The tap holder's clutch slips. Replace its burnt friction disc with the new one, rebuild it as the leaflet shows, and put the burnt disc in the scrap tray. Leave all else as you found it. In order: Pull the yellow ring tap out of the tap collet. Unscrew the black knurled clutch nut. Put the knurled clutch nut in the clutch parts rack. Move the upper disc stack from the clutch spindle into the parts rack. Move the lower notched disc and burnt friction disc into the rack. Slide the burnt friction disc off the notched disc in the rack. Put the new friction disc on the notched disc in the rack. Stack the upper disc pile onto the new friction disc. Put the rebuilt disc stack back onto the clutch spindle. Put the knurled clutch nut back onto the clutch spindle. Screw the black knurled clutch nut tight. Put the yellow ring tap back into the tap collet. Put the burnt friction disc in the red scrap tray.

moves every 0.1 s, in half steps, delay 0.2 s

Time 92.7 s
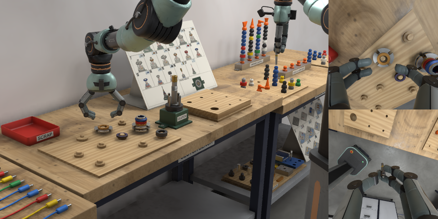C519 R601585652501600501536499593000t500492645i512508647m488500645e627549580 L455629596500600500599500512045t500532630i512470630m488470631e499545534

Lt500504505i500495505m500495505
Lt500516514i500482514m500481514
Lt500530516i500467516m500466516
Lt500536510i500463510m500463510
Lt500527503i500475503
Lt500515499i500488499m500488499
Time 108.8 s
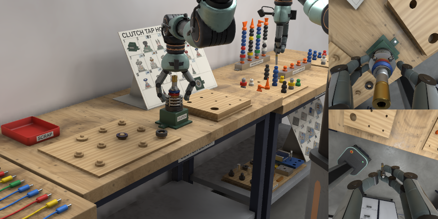C519 R601585652500600501536499593000t500492645i512508647m488500645e627549579 L512616623500600500600500507062t500540645i512461647m488461647e533550546

L500412496
L499430490
L496450482
L490472460
L482492438
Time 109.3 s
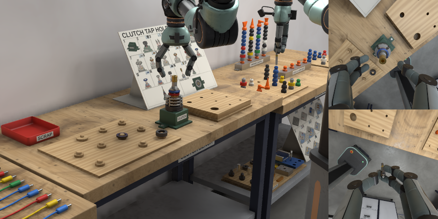C519 R601585652500600501536499593000t500492645i512508647m488500645e627549579 L511597621500600500600500507063t500541645i512460646m488460647e535551545

L479512425
L480530420
L482556429
L485576439
L487586445500498500500
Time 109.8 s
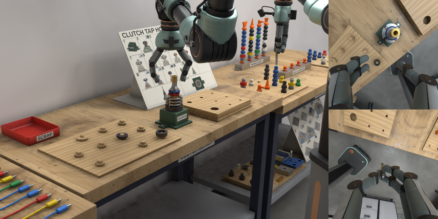C519 R601585652500600501536499593000t500492645i512508647m488500645e627549579 L506603602500600500600500507063t500541645i512460646m488460647e531558528

L487590445
L487586449
L489578453
L492556464
L495532477
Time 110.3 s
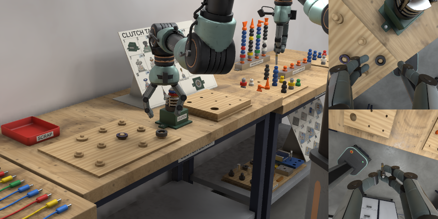C519 R601585652500600501536499593000t500492645i512508647m488500645e627549580 L502626588500600500600500508063t500541645i512460646m488460647e529561514

L500512491
L502502496
hold
hold
L500508500500498500500t500496500i500504500m500504500
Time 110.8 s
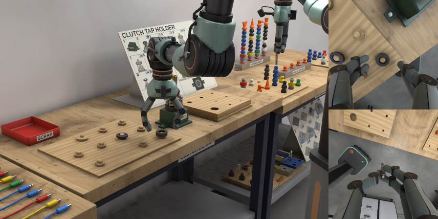C519 R601585652500600501536499593000t500492645i512508647m488500645e627549580 L502631585500600500600500508063t500541645i512460646m488460647e528561511

L500518500t500495500i500505500m500505500
L502520501t500495500i500505500m500505500
L503518499t500495500i500505500m500505500
L503510499t500495500i500505500m500505500
L501502498t500492499i500506499m500506499
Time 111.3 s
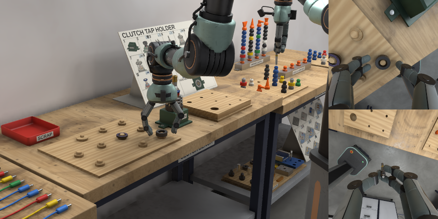C519 R601585652500600501536499593000t500492645i512508647m488500645e627549580 L501636586500600500600500509053t500536645i512465647m488465647e528561512

Lt500498500i500502500m500502500
Lt500492499i500506499m500506499
Lt500502500i500500501m500499500
Lm500499500
Lt500504501
Li500499500
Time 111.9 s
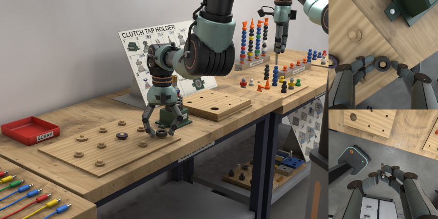C519 R601585652500600501536499593000t500492645i512508647m488500645e627549580 L501636586500600500600500509043t500530645i512470647m488470646e528561513

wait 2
Lt500491500i500509500m500508501
Lt500488500i500512500m500511501
Lt500488500i500512500m500512500
Lt500495499i500504499m500504499
Lt500487495i500510497m500509497
Lt500478490i500517493m500516494
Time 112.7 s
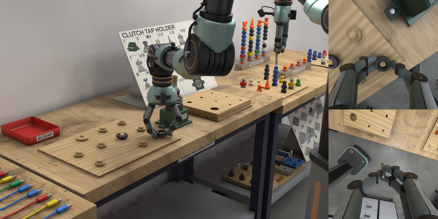C519 R601585652500600501536499593000t500492645i512508647m488500645e627549580 L501636586500600500600500509027t500523646i512479647m488478647e528561513

L501494498t500477489i500518493m500517493
L501482498t500476489i500521492m500520493
L500472500500496500500t500475489i500522492m500521493
L503466504500490500500t500474488i500523491m500522492
L504458514500480500500
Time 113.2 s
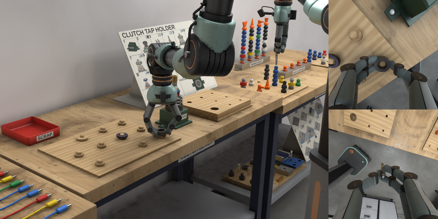C519 R601585652500600501536499593000t500492645i512508647m488500645e627549580 L501634586500600500600500509024t500520645i512479646m488479646e528561512

L507450524500464500500i500522491
L510440533500450500500
L511436534500446500500
L512430536500442500500
L512428536500440500500
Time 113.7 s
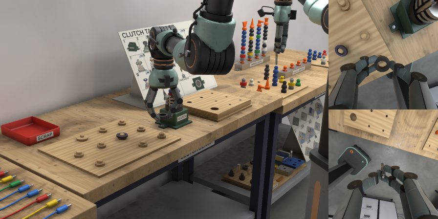C519 R601585652501600501536499593000t500492645i512508647m488500645e627549580 L503621592500600500592500540024t500520645i512479646m488479646e529560517

L511428538500440500500
L511432538500440500500t500475489m500521492
L514436542500438500500
L514446546498440499500
L516464554498442499500
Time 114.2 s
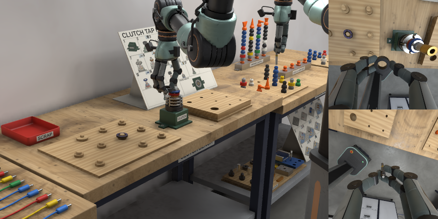C519 R601585652501600501536499593000t500492645i512508647m488500645e627549580 L506602603500600501555499584024t500520645i512480646m488479646e531558530

L517482564499442502500
L517492564499446502500
L516496550502458501500
L511500534502470501500
L507508517502482501500
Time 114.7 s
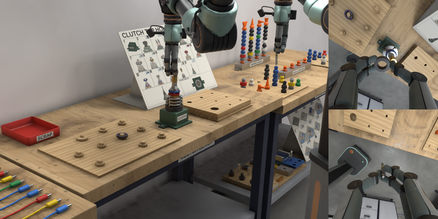C519 R601585653500600501536499593000t500492645i512508647m488500645e627549579 L510596619500600499505501600024t500520645i512480646m488479646e534551545

L503510504
hold
L501498498501500498500
L501498498
L499498497
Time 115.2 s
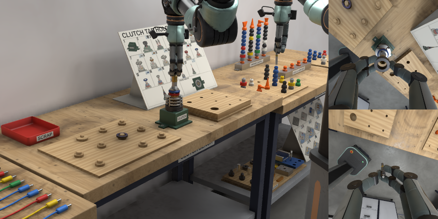C519 R601585652500600501536499593000t500492645i512508647m488500645e627549579 L511598623499600500493500600024t500520645i512480646m488479646e534550547

L499502497
L498508499
L498516499
L498522499
L501530498
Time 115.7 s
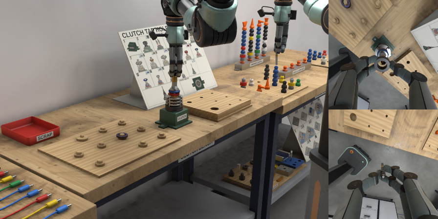C519 R601585652500600501536499593000t500492645i512508647m488500645e627549579 L511599623500600500493500600024t500520645i512480646m488479646e534550547

L501534498
L501530498
L501522498
L501510498500524500500
L501502498502568501500
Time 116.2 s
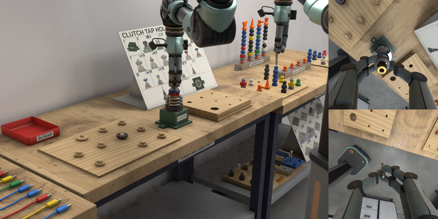C519 R601585652500600501536499593000t500492645i512508647m488500645e627549579 L511608623500600500493500600024t500520645i512480646m488479646e533550547

L503498499502600501500
L503498499500610500500
L503498499500608500500
L503498499503610499500
L503498499503608499500
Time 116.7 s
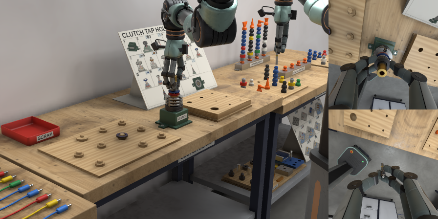C519 R601585652500600501536499593000t500492645i512508647m488500645e627549579 L511609623500600500564500577024t500520645i512480646m488479646e534550547

L504498497500610500500
L504498497500612500500
L502498496501610498500
L502498496501610498500
L502498496501610498500
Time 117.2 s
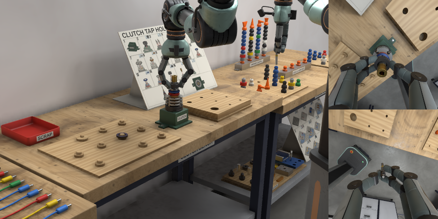C519 R601585652500600501536499593000t500492645i512508647m488500645e627549580 L511609623500600500599500484024t500520645i512480646m488479646e534550546

L502498496500610500500
L502498496500608500500
L502498496500610500500
L500498496500610500500
L500498496500610500500
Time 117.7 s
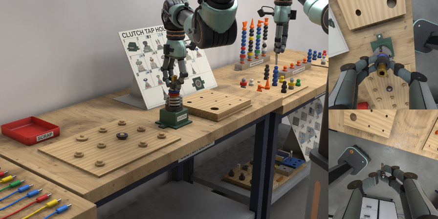C519 R601585652500600501536499593000t500492645i512508647m488500645e627549580 L511609622500600500536500407024t500520645i512480646m488479646e534551546

L500498496498610499500
L499498497498610499500
L499498497500610500500
L499498497500610500500
L499498497500608500500
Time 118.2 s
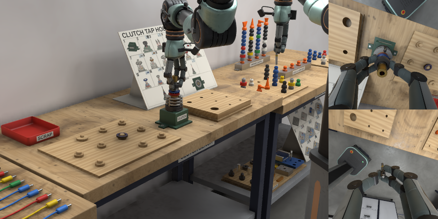C519 R601585652500600501536499593000t500492645i512508647m488500645e627549579 L511609622500600500437500422024t500520645i512480646m488479646e533551546

L499498497500610500500
L499498497500612500500
L498498499500610500500
L500498500502608501500
L500498500502608501500
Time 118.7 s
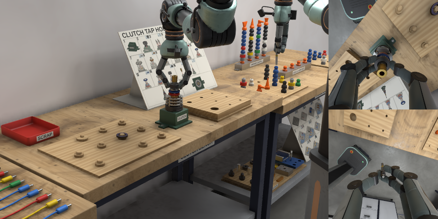C519 R601585652500600501536499593000t500492645i512508647m488500645e627549579 L511609623500600500401500515024t500520645i512480646m488479646e533550546

L500498500502610501500
L500498500500586500500
L498498499500542500500
L498498499502510501500
hold
